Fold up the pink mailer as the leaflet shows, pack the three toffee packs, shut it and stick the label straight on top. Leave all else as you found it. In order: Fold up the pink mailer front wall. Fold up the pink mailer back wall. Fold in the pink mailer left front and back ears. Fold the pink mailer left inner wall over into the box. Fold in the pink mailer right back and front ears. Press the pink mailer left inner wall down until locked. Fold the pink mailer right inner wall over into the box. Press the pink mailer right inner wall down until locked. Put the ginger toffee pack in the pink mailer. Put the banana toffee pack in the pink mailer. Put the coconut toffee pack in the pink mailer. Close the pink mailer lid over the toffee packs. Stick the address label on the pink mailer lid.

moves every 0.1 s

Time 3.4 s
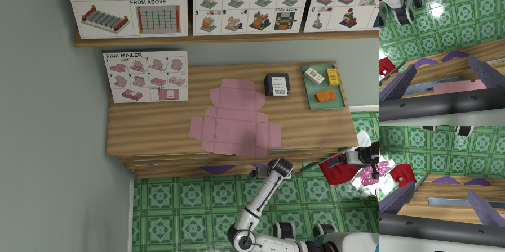C570 R679821317500600500400500505128e747766288 L583820302500600500400500505128e543772241

hold
R500498500 L500498500
R500494500e500494500 L500494500e500494500
R500488500e500487500 L500488500e500487500
R500482500e500482500 L500483500e500482500
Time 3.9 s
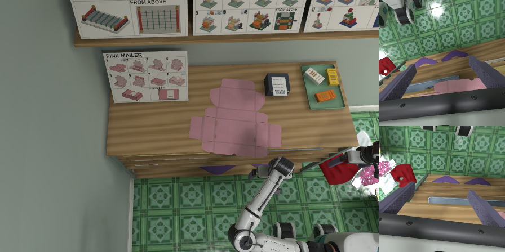C570 R679817317500600500400500505128e747763288 L583816302500600500400500505128e543769241

R500478500e500480500 L500478500e500480500
R500474500e499477499 L500473500e501477501
R500476500e499478499 L500476500e501478500
R500481500e500481500 L500481500e500481500
R500482500e500482501 L500482500e500482500
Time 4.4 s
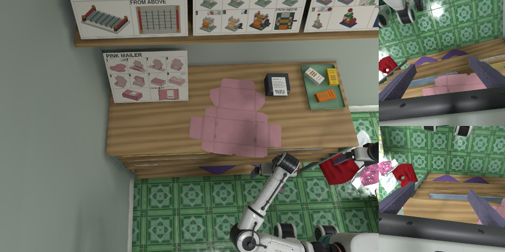C570 R679805317500600500400500505128e747752288 L583804302500600500400500505128e544757241

R500481500e500481500 L500481500e500481500
R500481500e500481500 L500481500e500481500
R500482500e500481500 L500482500e500481500
R500481500e500481500 L500482500e500481500
R500482500e500481500 L500482500e500481500
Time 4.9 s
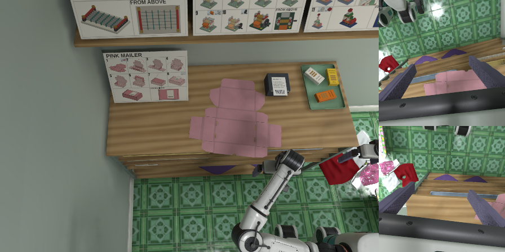C570 R679794317500600500400500505128e747741288 L583793302500600500400500505128e544747241

R500482500e500481500 L500481500e500481500
R500482500e500481500 L500481500e500481500
R500480500e500481500 L500481500e500481500
R500481500e500481500 L500481500e500481500
R500482500e500481500 L500482500e500481500
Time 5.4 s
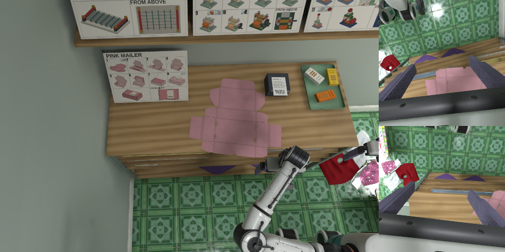C570 R679784317500600500400500505128e747731288 L583783302500600500400500505128e544736241

R500482500e500481500 L500482500e500481500
R500484500e501483501 L500484500e499483500
R500489500e501486501 L500489500e499486500
hold
hold
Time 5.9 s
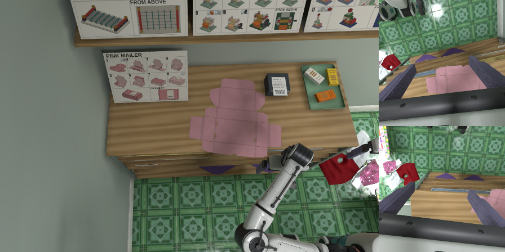C570 R679778317500600500400500505128e747723288 L583777302500600500400500505128e543728241

hold
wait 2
L500499500
L500500501
L500501504501501500500
L499502509503503500500
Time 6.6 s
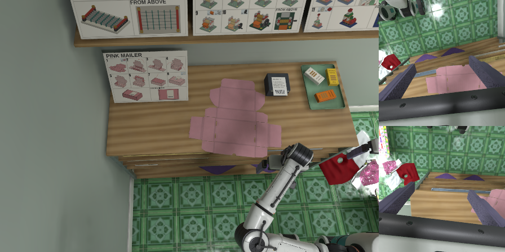C570 R679778317500600500400500505128e747723288 L583777303500600501400500505128e543728241

L499503514505505500500
L499505518506507501500
L498506523508509501500
L497506528510510502500
L497506533512512503500e499507505
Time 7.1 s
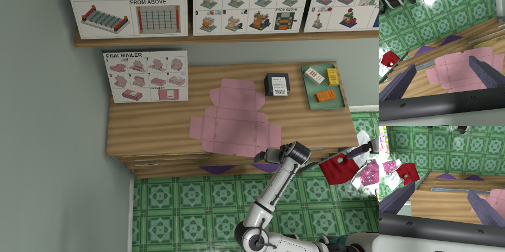C570 R679778317500600500400500505128e747723288 L582780314499599514402496519128e544729242

L496506537513514504500e499509506
R500500500 L495506540514516505500e499509505
L494504543516518507500e499509504
L494502546517520509500e499510504
L493500548518521512500e499512505
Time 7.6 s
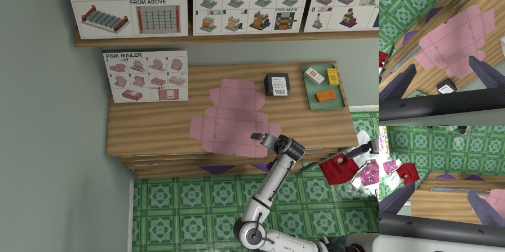C570 R679778317500600500400500505128e747723288 L579783336496592540415476546128e543734246

L493498549519523515500e499511504
L494495549520525517500e499511503
L495492548521526520500e498513501
L495490545521527524500e498515501
L498488542521528528500e498516501
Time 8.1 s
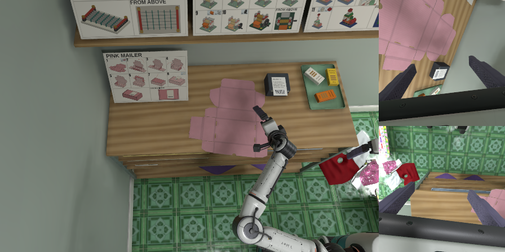C570 R679778317500600500400500505128e747723288 L576780362495569572459433562128e543740249

L501487538521529531500e498515500
L504486533521529534500e498514499
L509487527522529537500e498516499
L514489520522529540500e497516497
Re500500500 L518493512522529542500e498515496
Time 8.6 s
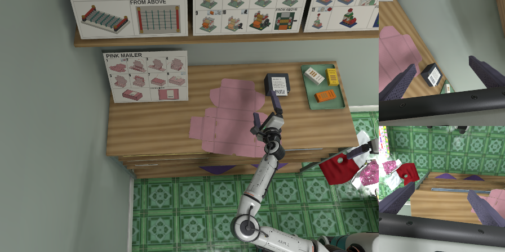C570 R679778317500600500400500505128e747723288 L580773379506536593542415530128e543748249

Re500500500 L523497505521529544500e498514495
L528504498521529546500e499513495
L532506493523529545500e500512496
L535500494524529538500
L535495497522528529500
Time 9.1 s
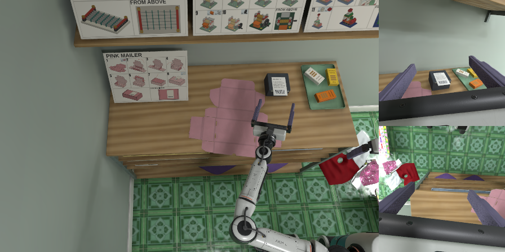C570 R679778317500600500400500505128e747723288 L595774378539513591591478464128e542755247

L534499497518527524500
L531507493514525522500e508512517
L528508490511524520500e509514517
L523508490507522518500e510512518
L518508492503519518500e510507517
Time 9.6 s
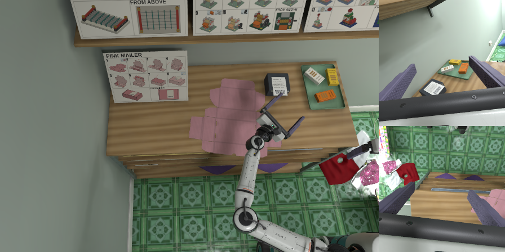C570 R679778317500600500400500505128e747723288 L611776375572516567563525426128e547761256

L511514493500516518500e511507518
L502519494498513518500e511507517
L494526495495510518500e511507515
L488529495492507517500e511506515
L484533492490506517500e511506514
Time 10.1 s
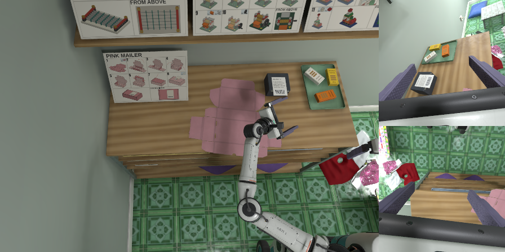C570 R679778317500600500400500505128e747723288 L611788372576545547533535413128e553765265

L481535487490507518500e511508512
L481535481491509519500e509506510
L481533477491510519500e508506508
L481529475492510517500e506505507
L480527475491510515500e507506505
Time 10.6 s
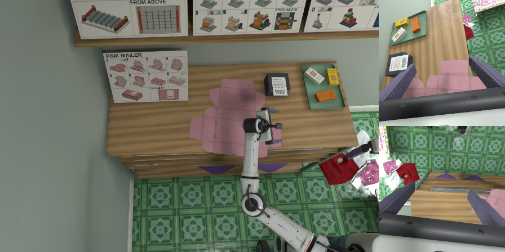C570 R679778317500600500400500505128e747723288 L601806361561575525507526404128e557769270

L480523475491509514500e507506506
L480519477491508513500e506504505
L481515479492506511500e505504505
L483512482492505509500e505503504
L485510483493504508500e504503504
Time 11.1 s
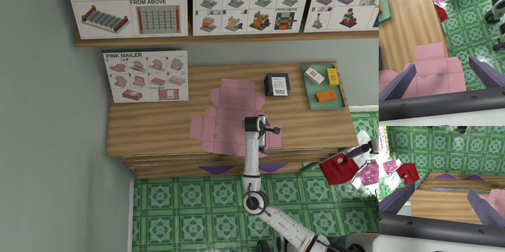C570 R679778317500600500400500505128e747723288 L590816349545589504490510401128e560772272

L488507486494503507500e504504503
L491505488495502505500e503503503
L492504491496502503500e502501502
L494502494497501502500e502501502
Le501500501
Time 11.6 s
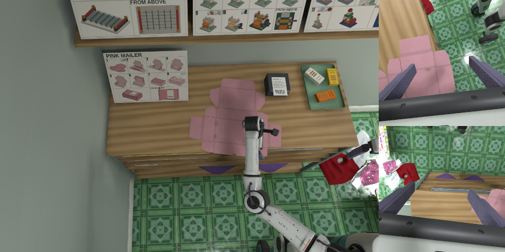C570 R679778317500600500400500505128e747723288 L585818343538592495486501401128e561773273

hold
hold
hold
B500500504
B500500512
B500500523
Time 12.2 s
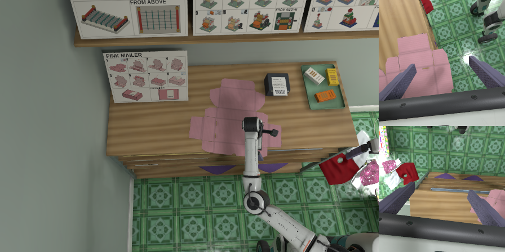C570 R677778317500600500400500504128e746723289 L583818341537593495487500401128e561773271

L499500499 B500500533
R499500500 B500500542
L499500499 B500500551
R499500500 B500500559
L499501499 B500500565
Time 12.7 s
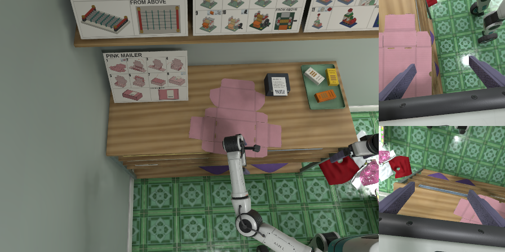C570 R658778316500600500401500486128e730723300 L561818323538593502505500400128e551773250

B500500570
B500500574
B500500577
B500500579
B500500579
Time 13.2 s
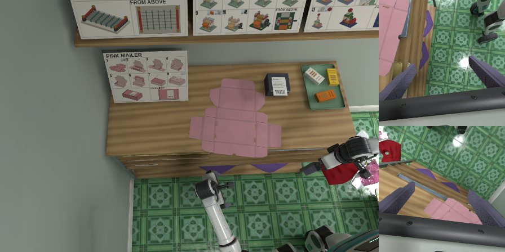C570 R628778306500600500409500459128e701723312 L532819286536593513533500405128e544773213

B500500577
B500500574
B500500570
B500500565
B500500559
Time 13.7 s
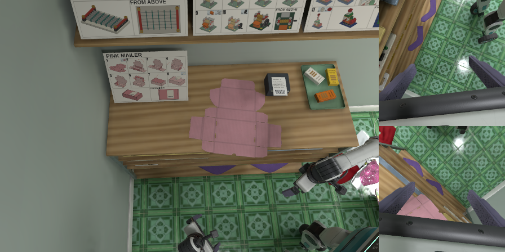C570 R602778289500600500424500435128e671723315 L516819243531592522558500418128e547773176

B500500551
B500500543
L500500501 B500500533
B500500524
R501500501 B500500513
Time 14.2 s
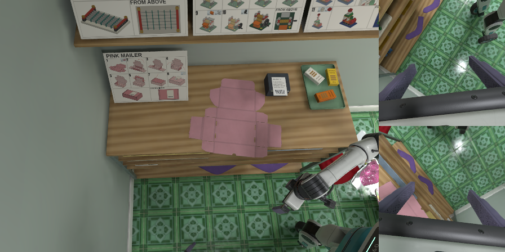C570 R590778277500600500435500424128e655723313 L512819219527592527569500428128e553773158

L501499502499501500500 B502500504
B508500500
B517500500
B528500500
B538500500
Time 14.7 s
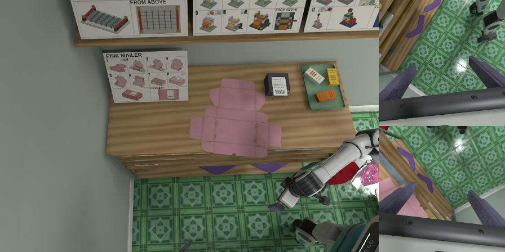C570 R585778281500600500435500424128e649723318 L507818222527593526569500428128e548773162

B547500500
L499501501 B554500500
L499501500 B559500500
B563500500
B566500500
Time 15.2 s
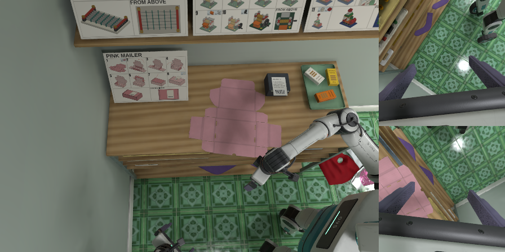C570 R562778301500600500435500424128e626723338 L484818242527593526569500428128e525773182

B567500501
B565500501
L500500500 B562500500
B558500500
B553500500
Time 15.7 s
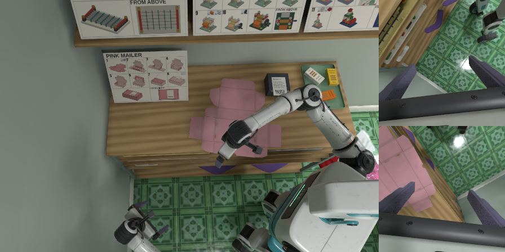C570 R535778324500600500435500424128e599723360 L457819265527593526569500428128e498773204

B546500500
B537500500
B528500500
B518500500
hold
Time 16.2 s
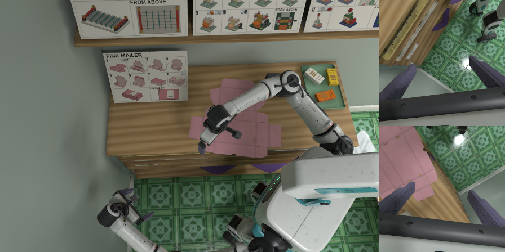C570 R520778336500600500435500424128e585723373 L443819277527593526569499428128e484773217

B501500495
B500500486
B501500475
R500501502 L500501502 B502500464
B503500454
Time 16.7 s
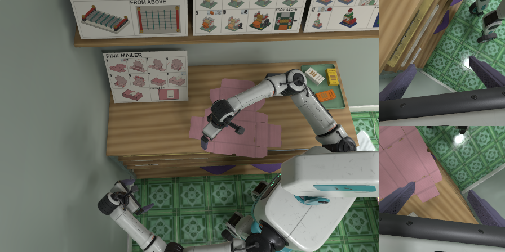C570 R525778342500600500430500429128e592723374 L443819289529593524564500423128e480773226

B503500446
R500500501 L500500501 B503500439
B503500433
R501500501 L500500501 B503500428
B504500424
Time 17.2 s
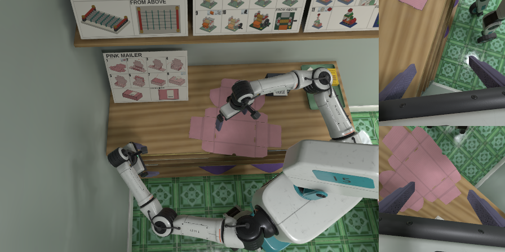C570 R545778361500600500415500447128e618723376 L453819329534593516544500410128e473773259

B504500422
L500500501 B504499422
B503499424
B503500427
B503500432
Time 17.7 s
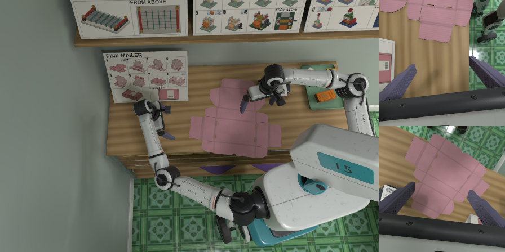C570 R574778376500600500403500475128e648723369 L477819372537593505515499401128e475773299

L499500499 B503500437
B503500444
B502500452
R499500499 B502500462
L499500499 B501500472
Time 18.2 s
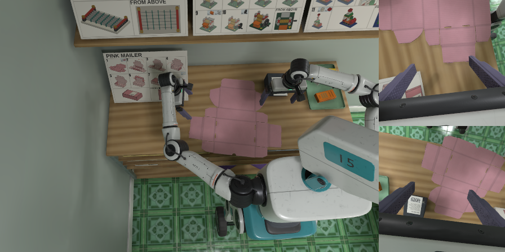C570 R596778381500600500400500495128e667723359 L499819397537593498495499400128e484773326

B501500483
R498499500 L498500499
hold
R499500500
hold
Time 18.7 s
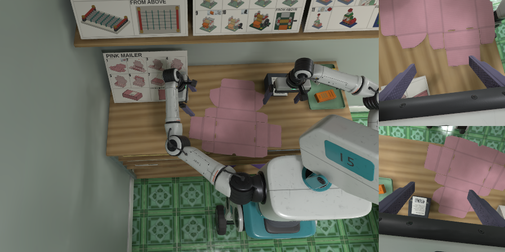C570 R598778381500600500400500497128e669723358 L502819400537593497492500400128e485773329

hold
R500500500500517500500 L501507501500500500468
R500500500500535500500 L503514502500501500460
R500500500500541500500 L504517503500501500460
R500500500500541500500 L504517503500501500460
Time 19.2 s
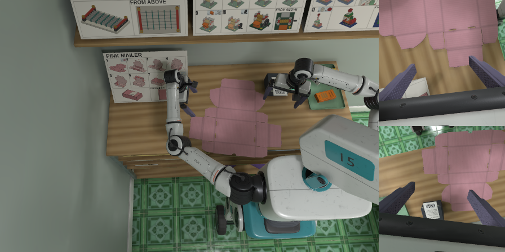C570 R598778381500600500408500538128e669721357 L504823401537593497491500400127e486774329

R500500500500541500500 L503517502500501500460
R500500500500541500500e500491496 L503517503500501500460
R500500500500541500500 L504517503500501500460
R500503500500538501479 L504515503500501500460
R503517504499527506500 L502509502501500500460
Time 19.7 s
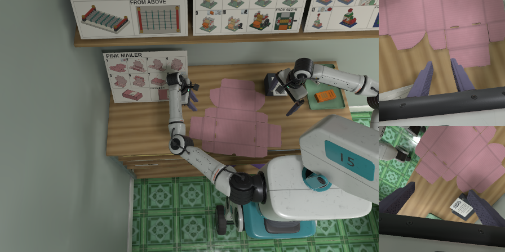C570 R598779381500600500460500592128e669717355 L505833402538593495489499401035e488777331

R506533507498516511460 L501503500501500500465
R508541508498510514460
R508541507498509514460 L500499501
R507541507498509513460e535527498
R507541508499509513460
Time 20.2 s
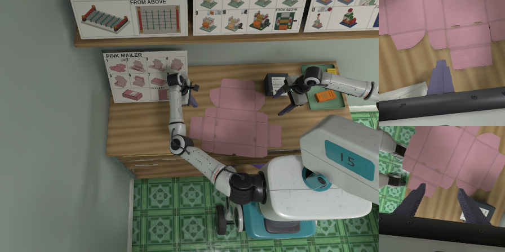C570 R602799385476597499484497599069e687731357 L506833402538593496489500401000e488778330

R507541508499509514474
R507541508498509514473
R507541508498509513500
R507540508499509513478
R507540508499509513500
